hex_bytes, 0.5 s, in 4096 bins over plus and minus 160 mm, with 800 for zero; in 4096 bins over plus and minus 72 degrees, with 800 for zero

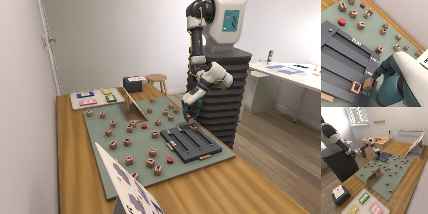R 140 447 812, 0 100 0, -94 0 -35, 9, tips 15 30 124, 15 63 125, 6 45 62, -11 43 56, -22 42 51. Base. Camera 534, 1 44 90, 100 -2 0

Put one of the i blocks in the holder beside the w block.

7ED7F17F2800800800FFF800800800800800800800800800800800800800800800940771877
